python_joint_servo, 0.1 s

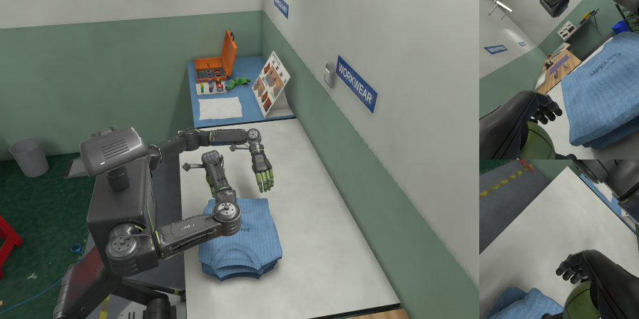R joints 89 -13 -87 85 80 -68 12, 329 233 131, 4 -19 -98, 8 98 -19, 62, tips 15 8 124, 21 85 125, 4 86 126, -12 86 121, -28 88 109. L joints 67 49 -61 70 128 -76 -80, 533 222 127, 7 -36 -93, 0 93 -36, 63, tips 15 -8 124, 21 -85 125, 4 -85 125, -12 -86 122, -27 -88 110. Torso joints 353. Base. Camera 280 -914 1173, 11 78 -61, 99 -16 -2
right.servo_j([1.559, -0.229, -1.519, 1.476, 1.403, -1.186, 0.213])
right.gripper.move(0.062)
right.move_thumb(0.015, 0.008, 0.124)
right.move_index(0.021, 0.085, 0.125)
right.move_middle(0.004, 0.086, 0.126)
right.move_ring(-0.012, 0.086, 0.121)
right.move_little(-0.028, 0.088, 0.109)
left.servo_j([1.167, 0.863, -1.063, 1.217, 2.233, -1.330, -1.397])
left.gripper.move(0.063)
left.move_thumb(0.015, -0.008, 0.124)
left.move_index(0.021, -0.085, 0.125)
left.move_middle(0.004, -0.085, 0.125)
left.move_ring(-0.012, -0.086, 0.122)
left.move_little(-0.027, -0.088, 0.110)
torso.move(0.353)
base.move(0.000, 0.000, 0.000)

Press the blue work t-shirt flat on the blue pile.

right.servo_j([1.558, -0.229, -1.519, 1.475, 1.403, -1.188, 0.212])
right.move_index(0.021, 0.086, 0.125)
left.servo_j([1.163, 0.862, -1.063, 1.215, 2.235, -1.330, -1.400])
left.gripper.move(0.062)
left.move_thumb(0.015, -0.007, 0.124)
left.move_index(0.021, -0.086, 0.125)
